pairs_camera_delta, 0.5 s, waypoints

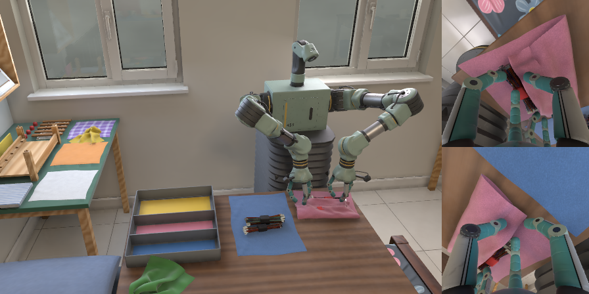R 344 224 1589, 10 96 27, -14 -25 96, 36, tips 0 -26 146, 22 13 147, -23 13 147. L 507 207 1589, -3 89 45, 1 45 -89, 35, tips 0 24 146, 22 -13 147, -22 -13 147. Base. Camera 973, -2 -88 -47

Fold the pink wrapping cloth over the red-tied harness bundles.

R: position x=+1 y=+2 z=-4 grip=-14 thumb thumb_x=+0 thumb_y=+8 thumb_z=+0 index index_x=-8 index_y=-5 index_z=+0 middle middle_x=+7 middle_y=-4 middle_z=+0 | L: position x=+1 y=+5 z=-1 rotation rx=+0.5 ry=-0.1 rz=-0.1 grip=-13 thumb thumb_x=+0 thumb_y=-6 thumb_z=+1 index index_x=-7 index_y=+4 index_z=+0 middle middle_x=+8 middle_y=+5 middle_z=+0 | base forward=+0 left=+1 turn_left=+0.0
